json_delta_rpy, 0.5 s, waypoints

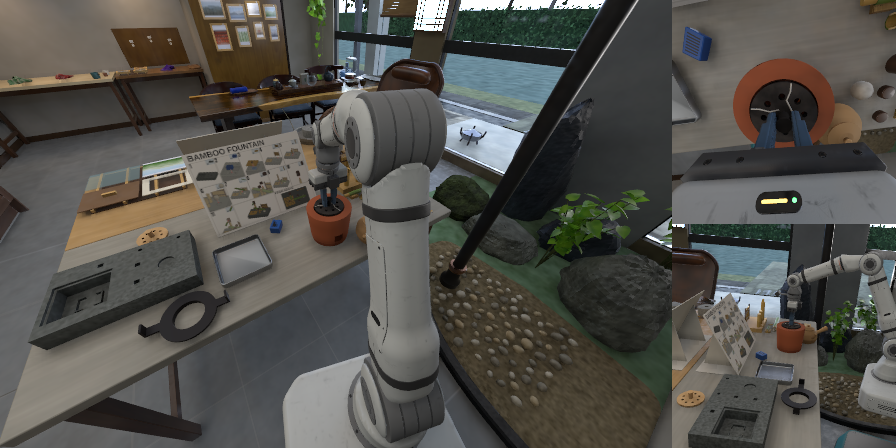R 588 -8 152, 0 0 -100, 23 -97 0, 21. Base. Camera 4 128 606, 71 -19 -68, -27 -96 0

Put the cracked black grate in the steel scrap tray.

{"arm": {"position": {"x": 0.0, "y": 0.0, "z": 25.8}, "grip": 0.00}}
